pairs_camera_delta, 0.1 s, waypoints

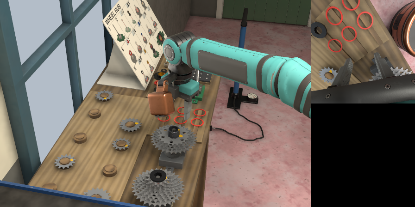R 72 27 1384, 0 82 57, 79 35 -50, 49. Base. Camera 896, 0 -82 -57

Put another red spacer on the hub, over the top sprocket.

position x=+5 y=-3 z=+35 rotation rx=-0.1 ry=+9.1 rz=+6.2 | base forward=+0 left=+0 turn_left=+0.0
